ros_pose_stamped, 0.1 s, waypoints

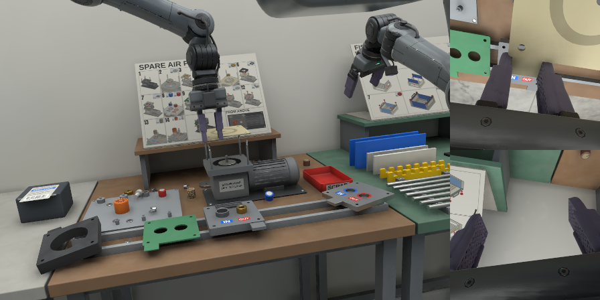R 416 -288 1135, 60 -8 -79, -17 96 -23, 94. L 308 213 1062, -16 0 -99, -4 -100 1, 31. Base. Camera -651 367 1268, 95 -18 -24, -21 -97 -9
right_pose: {position: {x: 0.4164, y: -0.2878, z: 1.1351}, orientation: {x: -0.119, y: 0.940, z: -0.083, w: 0.310}}
right_gripper: {position: 0.0940}
left_pose: {position: {x: 0.3081, y: 0.2132, z: 1.0623}, orientation: {x: 0.996, y: -0.020, z: -0.082, w: 0.004}}
left_gripper: {position: 0.0311}
base: {forward: 0.0000, left: 0.0000, turn_left: 0.000}

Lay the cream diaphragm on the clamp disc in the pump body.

right_pose: {position: {x: 0.4162, y: -0.2883, z: 1.1352}, orientation: {x: -0.119, y: 0.941, z: -0.081, w: 0.307}}
left_pose: {position: {x: 0.3080, y: 0.2131, z: 1.0603}, orientation: {x: 0.996, y: -0.020, z: -0.084, w: 0.001}}
left_gripper: {position: 0.0000}
base: {forward: 0.0003, left: 0.0000, turn_left: 0.000}
